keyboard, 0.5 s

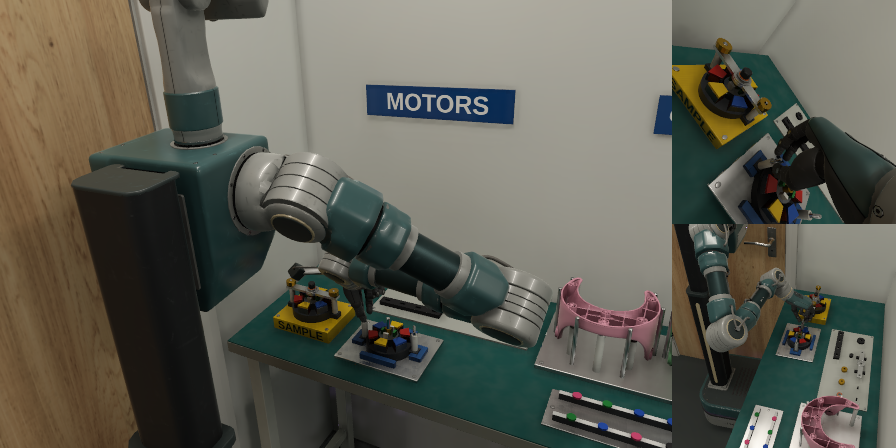R 17 660 1012, 16 99 3, 19 -7 98, 10, tips 16 35 124, 24 60 125, 6 60 125, -10 43 56, -22 42 51. Base. Camera 737, -3 41 91, 100 7 0

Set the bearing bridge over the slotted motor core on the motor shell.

> d74 r9 w50 e5 j3 z30 thumb -1 -14 0 index 0 12 0 middle 0 14 1 ring 0 -2 8 little 0 -3 5
